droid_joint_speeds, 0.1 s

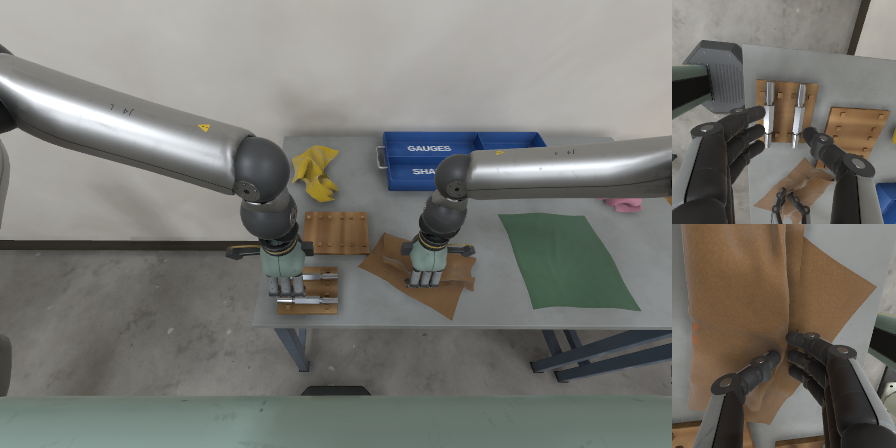R joints 90 39 -116 111 -67 -5 -21, 434 -200 20, -7 0 -100, -100 -1 7, 7, tips 0 -13 145, 23 11 146, 0 12 147, -23 11 147. L joints 103 25 -112 129 -71 -5 12, 391 92 120, 7 0 -100, 100 1 7, 43, tips 0 31 145, 23 -30 147, 0 -30 147, -23 -30 147. Torso joints 811. Base. Head 0 54. Camera 128 -1 668, 58 0 -81, 0 -100 0

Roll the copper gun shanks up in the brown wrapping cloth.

[0.00, 0.00, 0.00, 0.01, 0.00, -0.01, 0.01, 0.95, 0.000, 0.000, 0.000, 0.000, 0.000, 0.000, 0.000, 0.000, 0.000, 0.000, 0.000, 0.000, 0.00, 0.00, 0.00, 0.00, 0.00, 0.00, 0.00, 0.66, 0.000, 0.000, 0.000, 0.000, 0.000, 0.000, 0.000, 0.000, 0.000, 0.000, 0.000, 0.000, 0.000, 0.000, 0.000, 0.00, 0.00, 0.00]
